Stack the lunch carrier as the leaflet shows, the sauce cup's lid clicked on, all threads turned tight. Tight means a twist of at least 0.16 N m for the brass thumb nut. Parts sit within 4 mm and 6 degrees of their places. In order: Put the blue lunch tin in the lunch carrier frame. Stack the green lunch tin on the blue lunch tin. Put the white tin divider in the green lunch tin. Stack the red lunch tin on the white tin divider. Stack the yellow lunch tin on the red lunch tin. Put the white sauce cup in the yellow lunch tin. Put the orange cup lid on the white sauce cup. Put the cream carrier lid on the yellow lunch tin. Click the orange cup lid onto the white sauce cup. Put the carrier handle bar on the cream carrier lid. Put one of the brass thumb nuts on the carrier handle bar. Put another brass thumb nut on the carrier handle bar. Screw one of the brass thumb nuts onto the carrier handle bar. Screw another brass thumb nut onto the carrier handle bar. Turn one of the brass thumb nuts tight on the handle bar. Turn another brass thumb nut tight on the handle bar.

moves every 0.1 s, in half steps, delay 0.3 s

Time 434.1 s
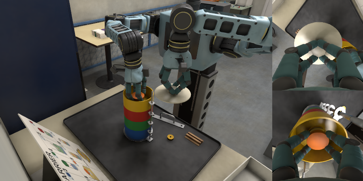C534 R500608408512599505526492596033t520476630i519525631m481525631r481476631e474559479 L529586386500600500400500501000t520505629i519494629m481494629r481511630e605542381

Ri500502500
Ri500501500m500501500
hold
hold
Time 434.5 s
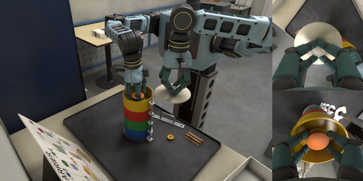C534 R499608408512599505526492596039t520473630i519528631m481528631r481473631e474559479 L529586386500600500400500501000t520505629i519494629m481494629r481511630e605542381

R501498504
R501490504
R501482504499500503500
R502474506494500513500t500499500m500501500r500499500
R505472507489502523500t499498501i500501500r500498500
R505478507489502523500
Rt499498501m500501500
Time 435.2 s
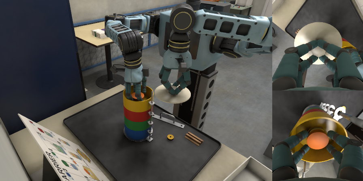C534 R499606408510599505526493596040t520473630i519529631m481529631r481472631e474558479 L529586386500600500400500501000t520505629i519494629m481494629r481511630e605542381

Rr500499500
hold
R499498503
hold
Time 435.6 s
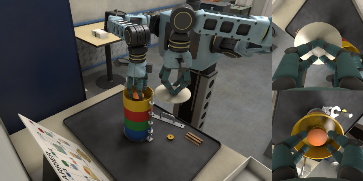C534 R500604408500600500527500596043t518470631i519529631m481530631r481471631e473555480 L529586386500600500400500501000t520505629i519494629m481494629r481511630e605542381

Rt500506500i500495500m500494500r500505500
Rt500512500i500489500m500488500r500511500
Rt500512500i500488500m500488500r500511500
Ri500489500m500489500r500511500
